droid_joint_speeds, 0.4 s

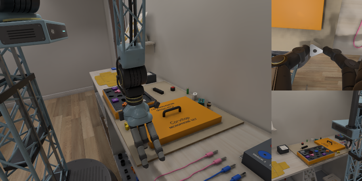R joints 43 67 8 121 42 -12 -2, 436 -270 819, 1 -2 -100, 18 -98 2, 29, tips 0 -28 176, 30 119 162, 0 24 178, -30 116 164. Torso joints 758. Base. Camera 353 -745 1242, 17 91 -39, 97 -22 -9

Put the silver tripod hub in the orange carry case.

[-0.01, -0.14, 0.34, 0.41, 0.20, -0.36, 0.25, 0.90, 0.000, 0.000, 0.000, 0.000, 0.000, 0.000, 0.000, 0.000, 0.000, 0.000, 0.000, 0.000, 0.001, 0.000, 0.000, 0.000]
